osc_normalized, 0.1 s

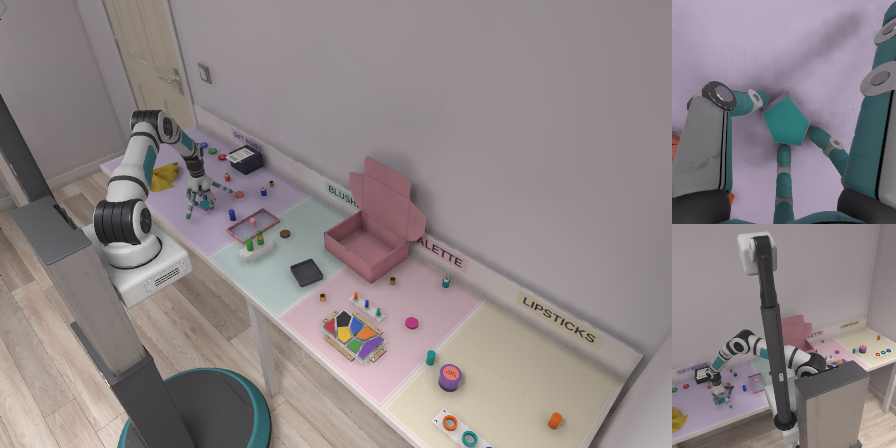R 504 471 17, 0 0 -100, -10 100 0, 62, tips 0 -39 146, 113 -37 129, 23 32 146, -23 32 146, -113 -37 129. Base. Camera -178 -1058 1213, 52 55 -65, 71 -70 -2

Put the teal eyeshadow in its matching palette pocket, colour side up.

[0.000, 0.000, 0.000, 0.000, 0.000, 0.000, 0.30, 0.000, 0.013, 0.000, 0.000, 0.000, 0.000, 0.000, 0.000, 0.000, 0.004, -0.008, 0.000, 0.000, 0.000, 0.000, 0.000, 0.000, 0.000]
